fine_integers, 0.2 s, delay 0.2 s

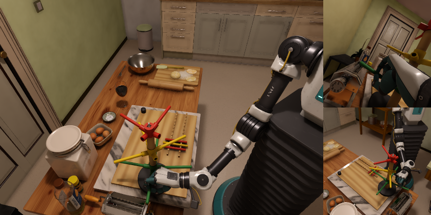R 639 -260 892, 62 -39 -68, 44 -55 71, 0, tips 20 36 106, 19 56 108, 7 45 63, -10 43 56, -22 42 51. Base. Camera 802 108 1712, -40 -61 -69, -82 58 -3
63879,-25988,89218,22269,9112,6132,0,1952,3602,10591,1901,5604,10806,654,4490,6257,-986,4295,5594,-2170,4173,5064,0,0,0

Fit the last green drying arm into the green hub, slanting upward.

63141,-26739,88765,24233,10227,5324,0,1963,5197,9655,2186,4026,9757,652,4492,6248,-1012,4322,5648,-2138,4175,5054,-6,-5,-4
